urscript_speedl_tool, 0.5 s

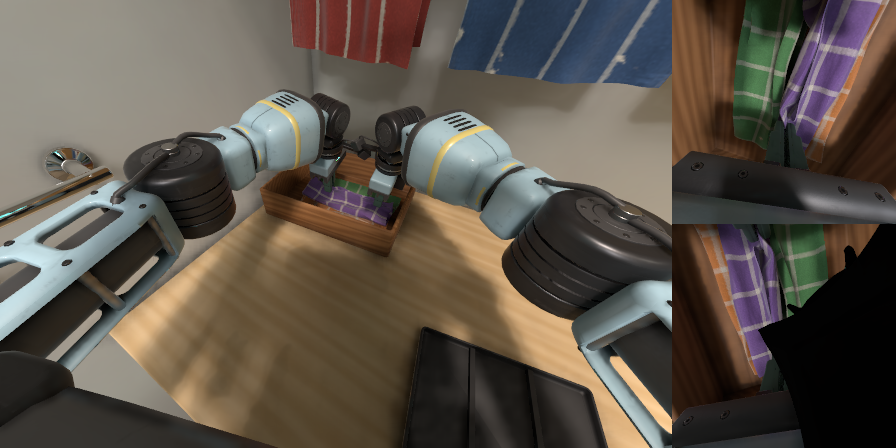R 110 388 473, -4 98 22, 43 -18 89, 3. L -18 391 539, -1 98 20, -43 18 -89, 3. Base. Head 12 45. Camera 446, 0 71 71, 100 0 0

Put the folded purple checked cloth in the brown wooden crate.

speedl(in_tool([-0.001, 0.029, 0.014, -0.12, -0.02, -0.02]), a=5) # right
rq_move(245) # right
speedl(in_tool([0.001, -0.028, 0.016, 0.13, -0.01, -0.01]), a=5) # left
rq_move(249) # left
set_base([0.000, 0.000, 0.000])
set_head([0.00, 0.00])
